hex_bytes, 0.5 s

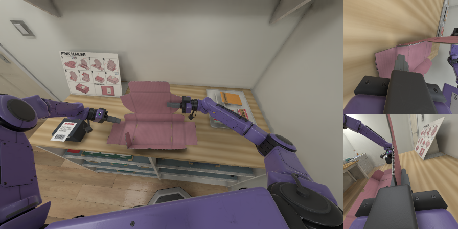R -15 479 449, -100 1 7, 7 7 99, 6. L -325 581 404, 75 64 15, 66 -72 -21, 0. Base. Head -8 52. Camera 1449, 0 79 61, 100 0 0

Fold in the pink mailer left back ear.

800800800800800800FFFB877A49D7803941960FFC800800800800800
